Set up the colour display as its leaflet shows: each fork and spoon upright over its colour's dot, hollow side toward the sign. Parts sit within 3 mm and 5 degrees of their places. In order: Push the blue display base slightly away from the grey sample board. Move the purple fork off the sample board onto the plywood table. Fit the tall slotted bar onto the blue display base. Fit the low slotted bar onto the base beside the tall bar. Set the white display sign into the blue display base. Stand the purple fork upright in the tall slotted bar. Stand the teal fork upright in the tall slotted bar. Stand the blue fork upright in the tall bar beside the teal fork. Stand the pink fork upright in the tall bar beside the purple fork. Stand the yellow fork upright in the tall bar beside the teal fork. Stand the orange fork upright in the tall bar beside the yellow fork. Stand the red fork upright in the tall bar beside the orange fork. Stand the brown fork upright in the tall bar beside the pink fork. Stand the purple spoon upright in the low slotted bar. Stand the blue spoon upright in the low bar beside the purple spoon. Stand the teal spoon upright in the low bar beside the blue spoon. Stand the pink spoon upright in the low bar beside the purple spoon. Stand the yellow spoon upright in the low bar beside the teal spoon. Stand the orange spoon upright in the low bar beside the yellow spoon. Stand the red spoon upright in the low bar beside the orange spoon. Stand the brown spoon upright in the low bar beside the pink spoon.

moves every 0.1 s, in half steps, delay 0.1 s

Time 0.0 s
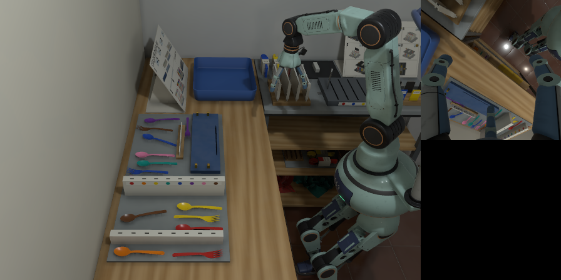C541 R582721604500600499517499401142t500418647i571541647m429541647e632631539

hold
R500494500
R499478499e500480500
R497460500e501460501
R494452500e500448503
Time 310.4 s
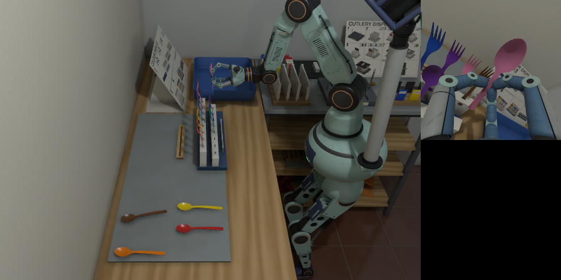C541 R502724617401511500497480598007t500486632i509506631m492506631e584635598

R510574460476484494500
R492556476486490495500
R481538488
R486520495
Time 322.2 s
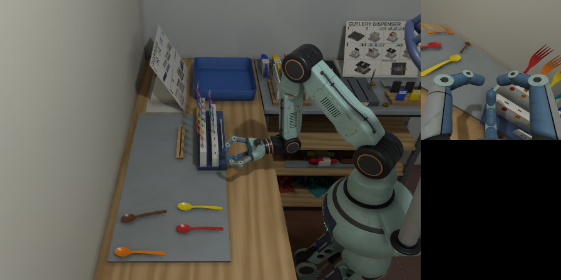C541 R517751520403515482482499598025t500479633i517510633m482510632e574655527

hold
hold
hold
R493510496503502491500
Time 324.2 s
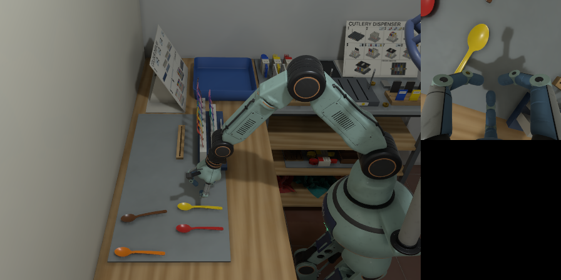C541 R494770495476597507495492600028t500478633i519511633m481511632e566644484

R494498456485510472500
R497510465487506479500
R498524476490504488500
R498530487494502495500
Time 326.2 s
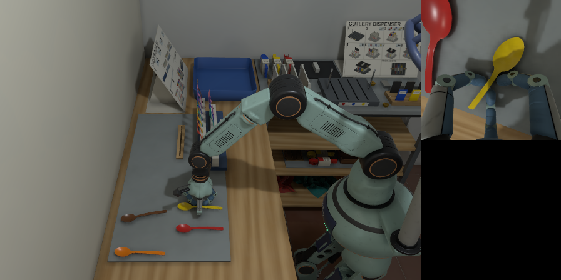C541 R493781483500600495502505600023t500482633i517510633m483510633e555657482

Rt500504500m504498500
Rt500504500i496498500m504498500
Rt500499499i496497500m504497500
Rt500498499i496497500m504497500
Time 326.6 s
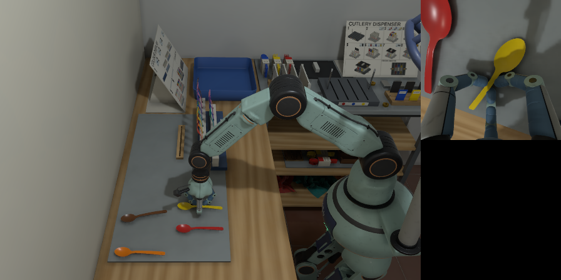C541 R493781483500600495502505600013t500486633i512507633m487508633e555657482

Ri501500500m504497500
Rt500504498i499499498m501499498
Rt500507497i497498497m502498497
Rt500508497i494497496m504497496
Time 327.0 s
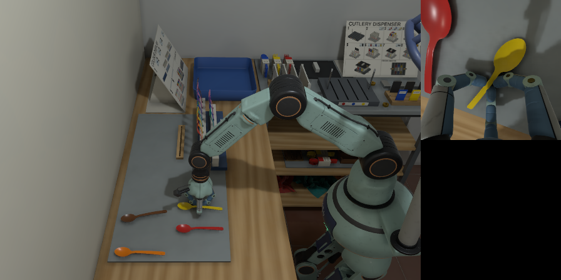C541 R494781483500600495502505600011t500484632i511506632m490506632e555657482

Rt500506497
R500496500i496496497
R500492500
R500484500
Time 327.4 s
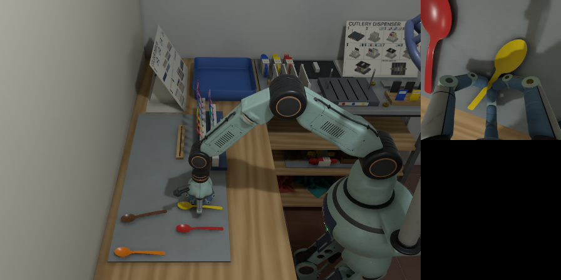C541 R493781483500600495502505600007t500486632i508506631m492506631e555657482

R500478500
R500476500
R500478500
R500486500
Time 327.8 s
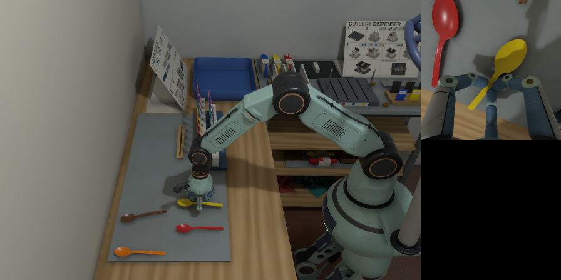C541 R493776483500600495502505600007t500486632i508506631m492506631e557655482

hold
hold
hold
R500482503501498501500
R497464506504492501500
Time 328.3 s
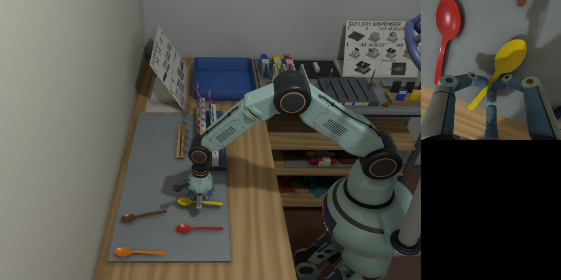C541 R493775483500600495502505600007t500486632i508506631m492506631e557654482

R495454517511474505500
R490452529519458512500
R486452536525446515500
R483452536529438516500
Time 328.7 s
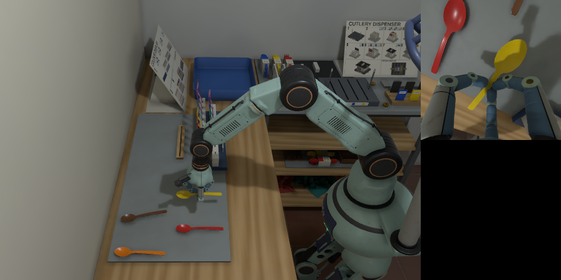C541 R492766487495600502484497599007t500486632i508506631m492506631e562648481

R479450535532434516500
R477448533533434514500
R477448530533434514500
R477446528532436513500
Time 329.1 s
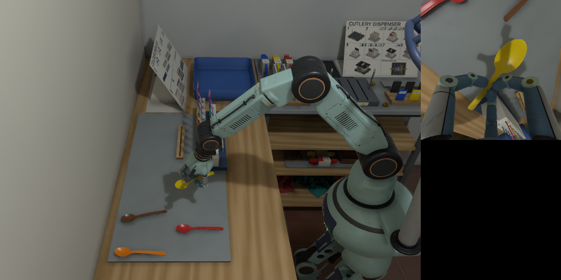C541 R487755495478596518442472577007t500486632i508506631m492506631e568640480

R476442529532436513500
R476440532533436514500
R480436536533436517500
R484430543532438519500
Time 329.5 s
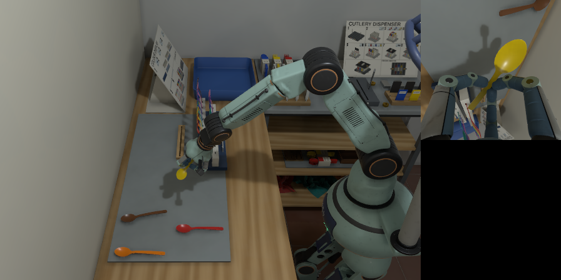C541 R482744501461589525420454539007t500486632i508506631m492506631e576634481

R499424557528446523500
R517420573521456530500
R540426584504476534500
R557438589487496534500
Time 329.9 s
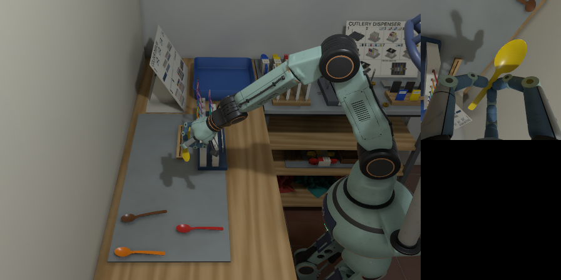C541 R480728512437575521422437491007t500486632i508506631m492506631e588626486

R567460587466514534500
R569484581449524531500
R559508569439526525500
R550522558431524521500
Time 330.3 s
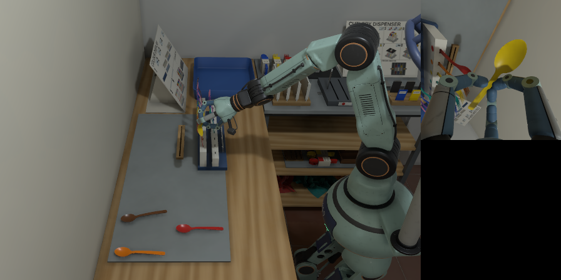C541 R494717532419557511444418508007t500486632i508506631m492506631e599622492

R540532548430520517500
R533536544428518515500
R526536546430518517500
R521536547430520517500
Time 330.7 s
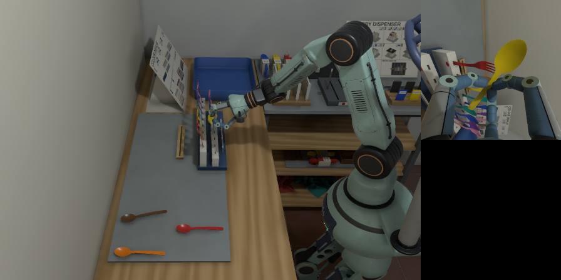C541 R503721541413549499458425551007t500486632i508506631m492506631e596626504

R517534549431518518500
R515534555431518521500
R513536556434516521500
R510538553443514520500
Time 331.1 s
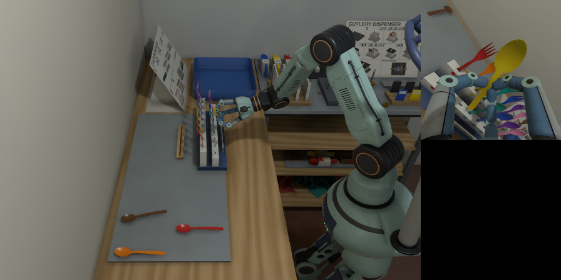C541 R507729553405530490479464591007t500486632i508506631m492506631e591637521

R504540542457512517500
R492540529471508511500
R485536513483504506500
R480528503
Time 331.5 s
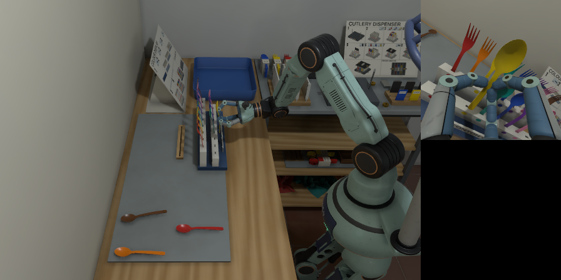C541 R508736562402515490489493599007t500486632i508506631m492506631e587650535

R487518499
hold
R500500500500502500500
hold
